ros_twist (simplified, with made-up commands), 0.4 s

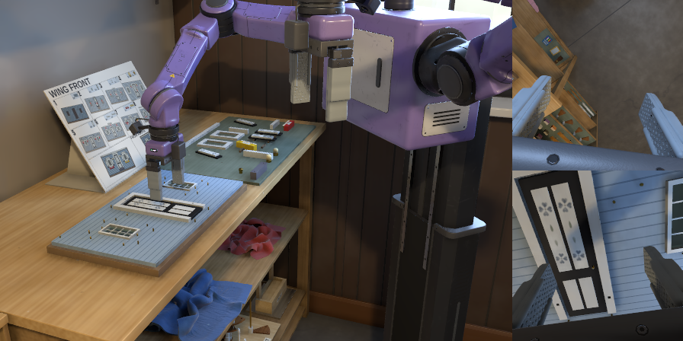R 499 -233 71, 1 0 -100, -70 -71 0, 93. L 402 302 395, 0 0 -100, 0 100 0, 94. Base. Camera 781 976 600, -36 -86 -37, -92 39 -1

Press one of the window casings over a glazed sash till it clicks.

right_twist: {linear: {x: -0.125, y: -0.202, z: 0.003}, angular: {x: 0.00, y: 0.00, z: 0.00}}
right_gripper: {position: 0.093}
left_twist: {linear: {x: 0.000, y: 0.000, z: 0.000}, angular: {x: 0.00, y: 0.00, z: 0.00}}
left_gripper: {position: 0.094}
cmd_vel: {linear: {x: 0.000, y: 0.000}, angular: {z: 0.000}}
